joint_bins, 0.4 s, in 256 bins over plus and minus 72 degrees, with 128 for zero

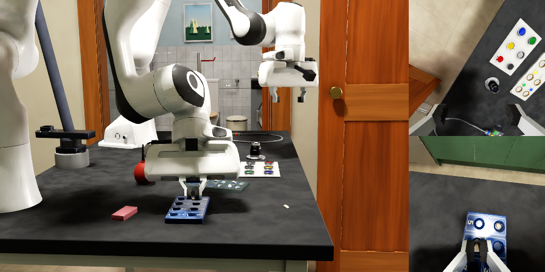R joints 8 21 3 141 -76 41 -27, 497 -338 48, 19 -60 -78, -95 -31 0, 7. L joints -32 23 47 120 -16 44 -202, 625 215 188, 0 -10 -100, -72 -69 7, 80. Camera 797 -1232 334, -29 94 -18, 96 29 -2

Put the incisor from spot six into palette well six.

129 132 128 126 126 129 132 24 128 128 128 128 128 128 128 255
